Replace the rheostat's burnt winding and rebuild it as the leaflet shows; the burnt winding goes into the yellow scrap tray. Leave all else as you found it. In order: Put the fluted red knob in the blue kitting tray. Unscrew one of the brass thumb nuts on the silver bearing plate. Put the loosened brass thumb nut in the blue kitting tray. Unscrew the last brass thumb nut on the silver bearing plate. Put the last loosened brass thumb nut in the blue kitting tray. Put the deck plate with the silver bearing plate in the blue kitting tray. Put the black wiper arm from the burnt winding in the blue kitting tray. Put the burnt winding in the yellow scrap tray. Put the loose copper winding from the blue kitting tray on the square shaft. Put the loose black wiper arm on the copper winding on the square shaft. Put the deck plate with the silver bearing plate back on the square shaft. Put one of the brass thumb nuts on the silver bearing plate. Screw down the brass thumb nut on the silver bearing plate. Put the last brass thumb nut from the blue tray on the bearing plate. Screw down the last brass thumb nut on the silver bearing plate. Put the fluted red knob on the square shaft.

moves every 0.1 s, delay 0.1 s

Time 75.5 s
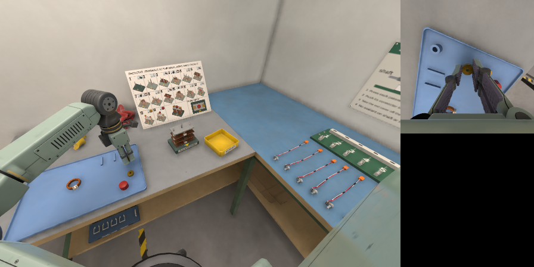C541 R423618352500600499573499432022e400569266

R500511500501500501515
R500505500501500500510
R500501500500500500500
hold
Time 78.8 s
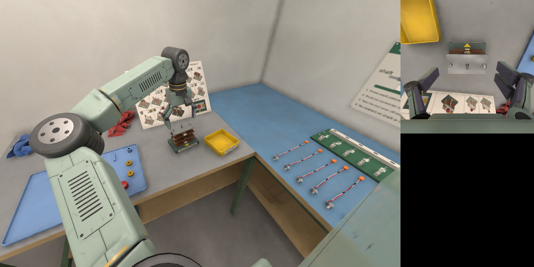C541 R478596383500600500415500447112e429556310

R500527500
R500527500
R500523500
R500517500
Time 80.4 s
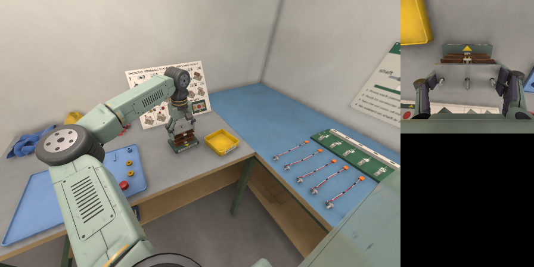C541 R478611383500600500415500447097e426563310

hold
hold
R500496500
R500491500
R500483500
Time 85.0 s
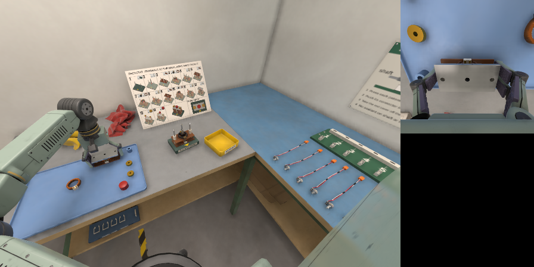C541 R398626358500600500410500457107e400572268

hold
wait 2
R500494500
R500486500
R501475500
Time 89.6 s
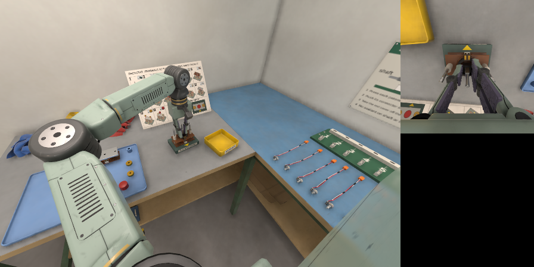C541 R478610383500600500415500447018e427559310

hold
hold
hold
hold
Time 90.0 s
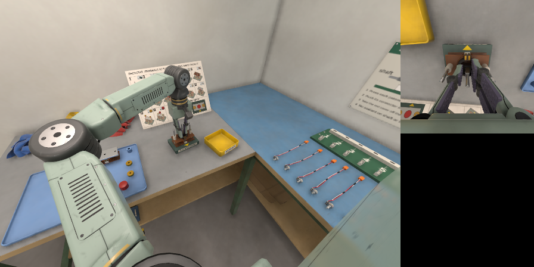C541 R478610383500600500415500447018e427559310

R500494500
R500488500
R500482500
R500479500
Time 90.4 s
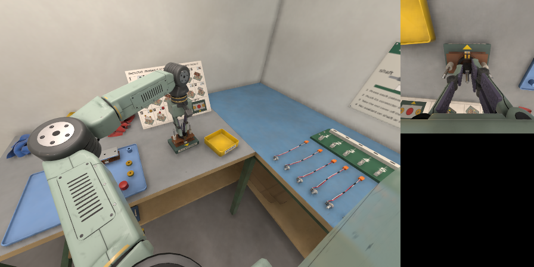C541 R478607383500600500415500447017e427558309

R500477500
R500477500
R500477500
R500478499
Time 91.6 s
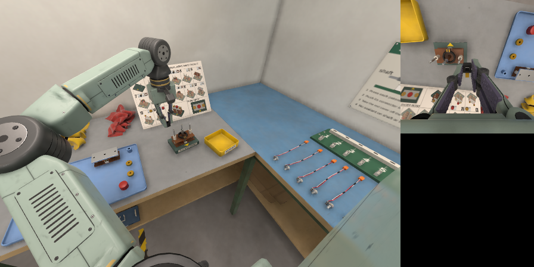C541 R463588373500600501415500447017e421549299

R457515469
R458518470
R458520470
R458520471
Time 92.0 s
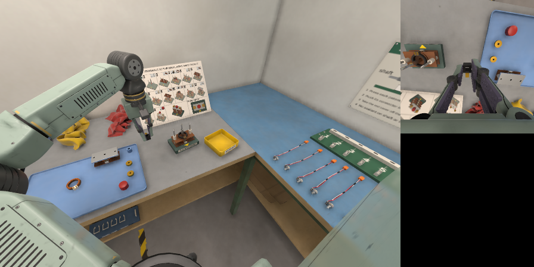C541 R444595360500600501415500447017e409554282

R459519471e485510461
R459520471e489499456
R460520471e492498458
R463520474e493505464
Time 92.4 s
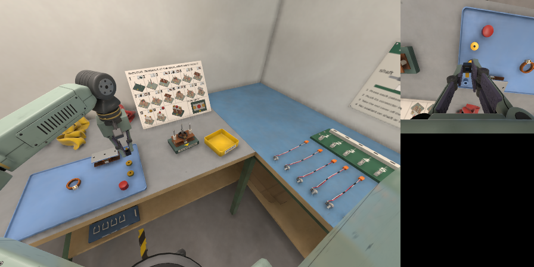C541 R427604348500600500415500447017e402558265

R472526481
R484530488
R493530495
R498525499
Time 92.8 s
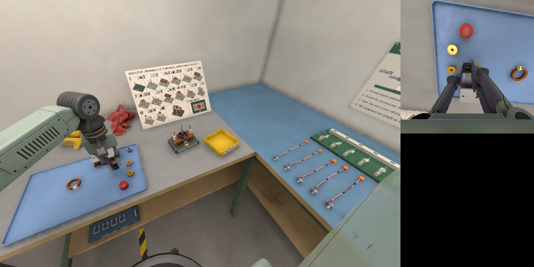C541 R417615341500600500415500447017e399562253

R500519500
R500512500500500500514
R500505500500500500509
hold
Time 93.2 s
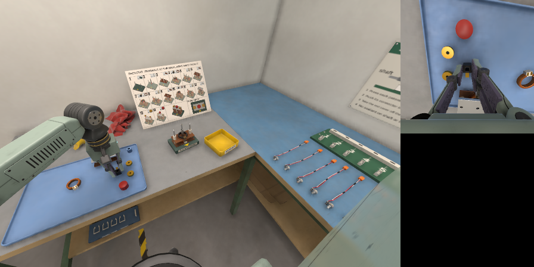C541 R416622341500600500415500447021e398566253

hold
hold
hold
R500493500
R501485500
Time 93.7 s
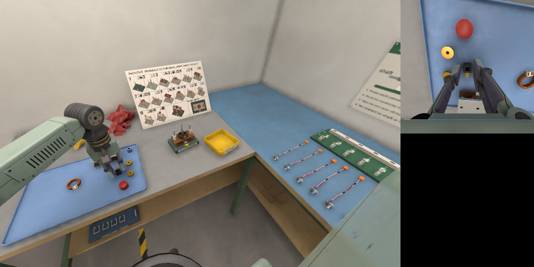C541 R417622341500600500415500447027e398566253

R504474503500497500500
R510469507500492500505
R523470516500483500500
R535475524500475500506
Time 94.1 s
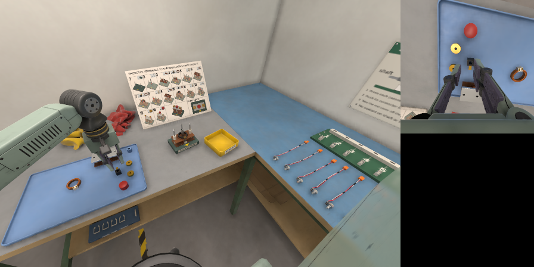C541 R419611343500600500419500441028e399561255

R542478530500469500500
R544480531500468499505
R544479531500467499500
R545479531501467500507
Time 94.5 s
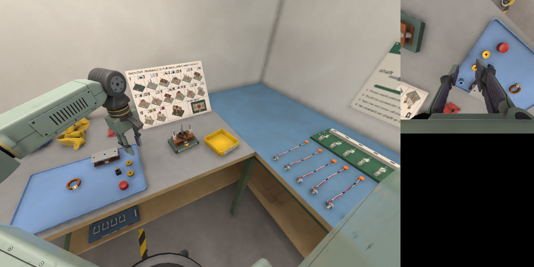C541 R437601355500600500452500412038e404552269

R545479531501467500500e522484539
R545480531501467500507e523492542
R544482531500467500500
R545483532500466500507
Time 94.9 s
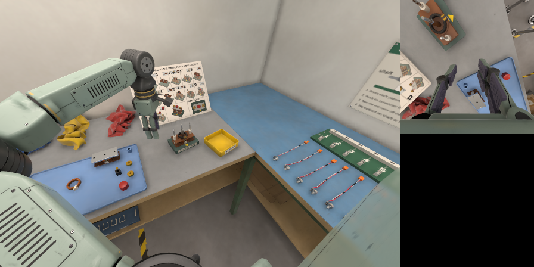C541 R456593368500600500498500400048e414545286

R544485531501467500500e530496538
R543488529501468500507e530501537
R533498522501476500500
R522506515501483500504
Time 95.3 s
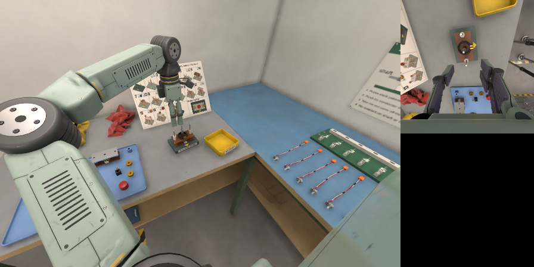C541 R474587380500600499543499410058e428543302

R511513508501491500500
R503515504
R500511501
hold
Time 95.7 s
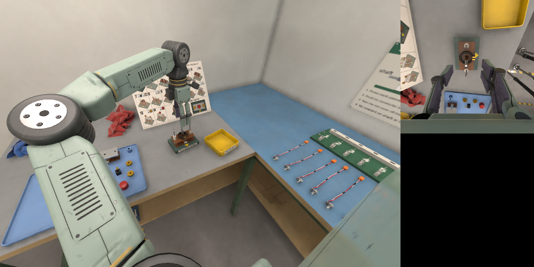C541 R478592383499600500553500415060e432544307

hold
hold
R500507500
R500515500
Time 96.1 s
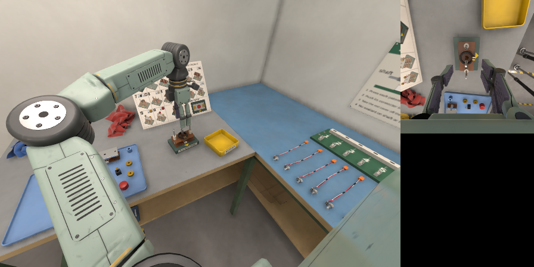C541 R479593383500600500553500415060e431544307

R499525500
R499530500
R500533499
R500529500
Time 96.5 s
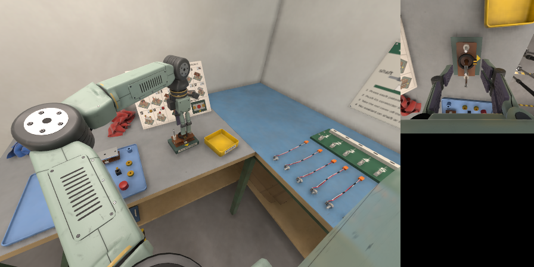C541 R478604383500600500553500415060e429548307

R500522500
R500514500
hold
hold
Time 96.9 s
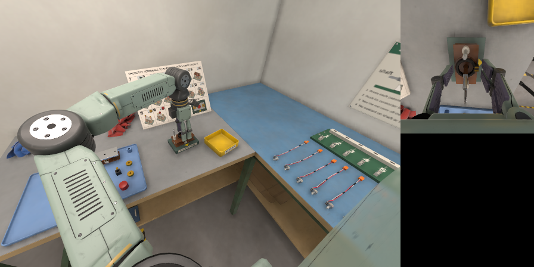C541 R479612383500600500553500415060e428552308

hold
R500500500500500500460
R500500500500500500460
R500500500500500500460
R500500500500500500460
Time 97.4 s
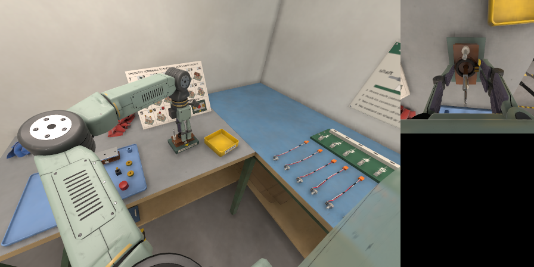C541 R478612383500600500553500415052e428553308

R500500500500500500460
R500500500500500500490
R500500500500500500490
R500500500500500500490
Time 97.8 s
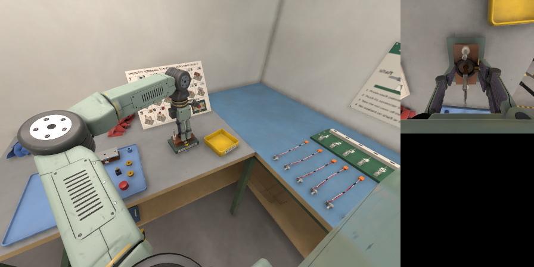C541 R478612383500600500553500415049e428553308

hold
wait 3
R500494500
R500487500
R500477500
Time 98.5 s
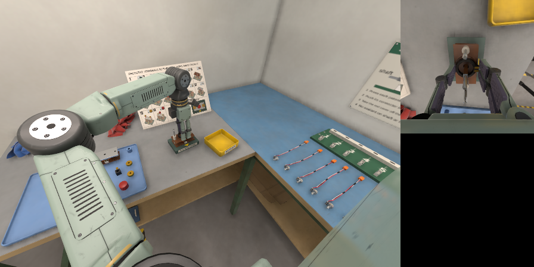C541 R478610383500600500553500415049e428552308

R500471500
R500468500
R501469500
R503470500
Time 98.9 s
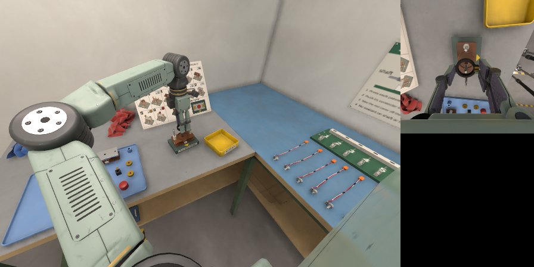C541 R478599383500600500553500415049e429548307

R507473500500499500500
R518482500500498500500
R531492499500498500500
R543502498500497500500
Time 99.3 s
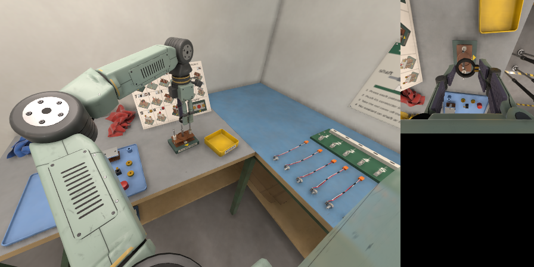C541 R484589383500600500554500416049e433543308

R549507498500496500500e521505519
R552514498500496500500e521515523
R550520499500496499500
R549528498500497499500
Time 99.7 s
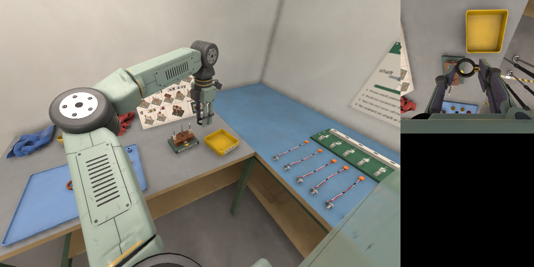C541 R504593381500600500558500419049e442544315

R544531498500497500500
R536533498500497500500
R526532499
R514526500501499499500
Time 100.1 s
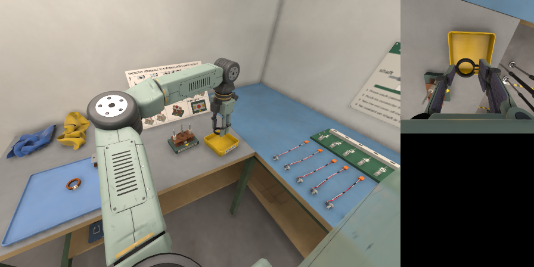C541 R520606380499600500562500422049e451550322

R505518500
R500509500
R499503500
hold
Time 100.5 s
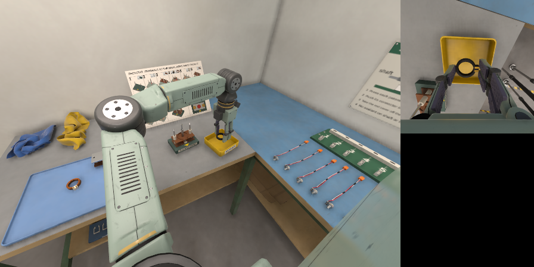C541 R523612380500600500562500422049e452553324

hold
R500506500
R500514500
R500521500
R500523500
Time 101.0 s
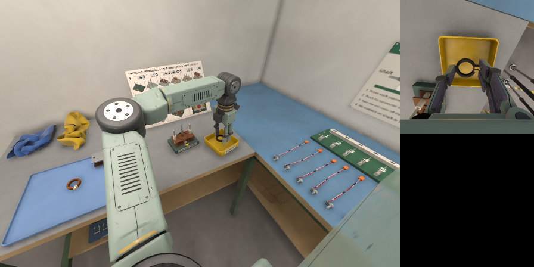C541 R523617380500600500562500422049e451556325

R500519500
R500512500500500500515
R500505500500500500510
hold
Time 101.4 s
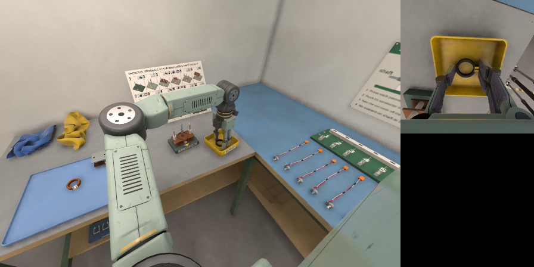C541 R523623380500600500562500422050e451558325

hold
hold
hold
R500493500
R500485500
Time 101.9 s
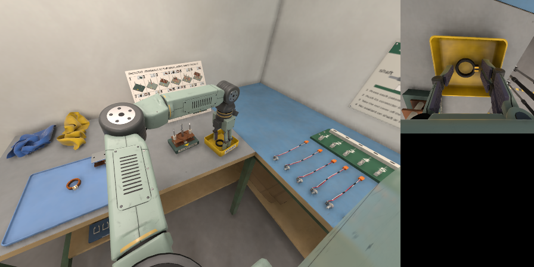C541 R523623380500600500562500422059e451558325

R497472499
R493463497
R481459493
R469461488500499500500
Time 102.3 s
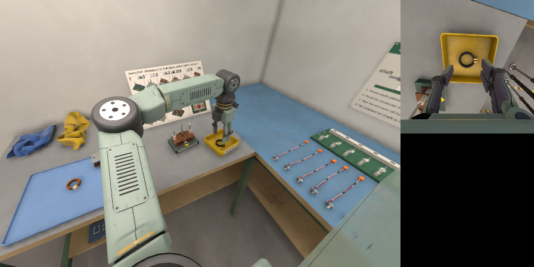C541 R521611380500600501562500422059e450554324

R460464485
R457466483499499500500
R455472483499499500500
R450479481
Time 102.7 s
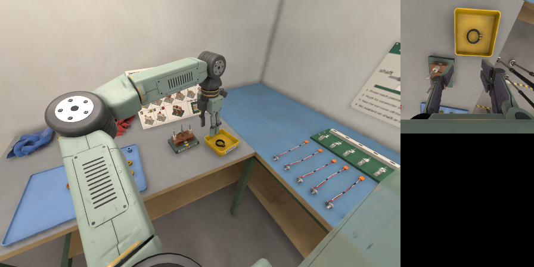C541 R504596374500600501563500423059e439546314

R447488480499498501500
R446495480
R446500480499499500500
R445502479499499500500
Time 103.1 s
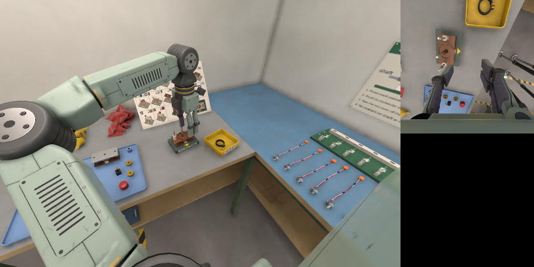C541 R480591365500600501565500424059e422544296

R446504479499498500500
R447506479
R447509480
R447510480500499501500
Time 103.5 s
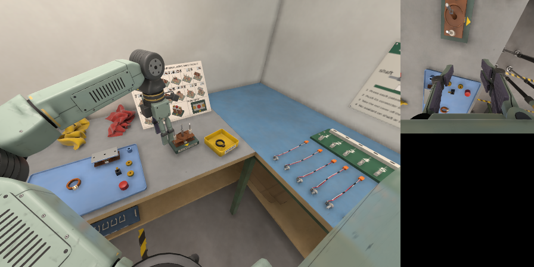C541 R460593357500600500566500425059e413547284

R448511480500498500500
R447511480
R447512480499499500500
R447512480499498501500
